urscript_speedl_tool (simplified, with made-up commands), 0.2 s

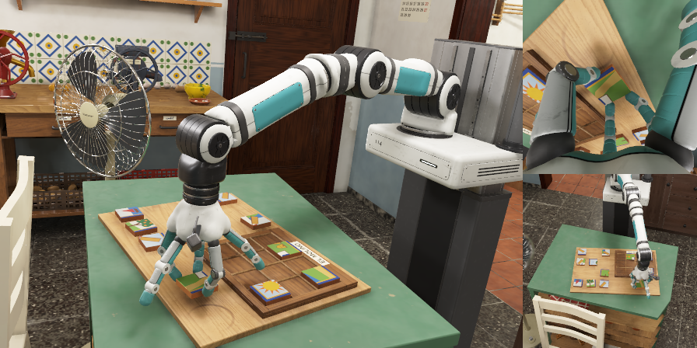R -78 449 733, -1 100 -1, -62 0 79, 55, tips 0 -37 147, 112 -36 129, 21 28 146, -20 28 146, -112 -36 129. Base. Camera 500, 3 32 95, 100 -8 0

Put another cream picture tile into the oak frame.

speedl(in_tool([-0.103, -0.016, -0.061, 0.01, 0.00, -0.68]), a=5)
rq_move(191)
set_thumb([0.000, 0.000, 0.000])
set_index([0.000, 0.000, 0.000])
set_middle([0.000, 0.000, 0.000])
set_ring([0.000, 0.000, 0.000])
set_little([0.000, 0.000, 0.000])
set_base([0.000, 0.000, 0.00])
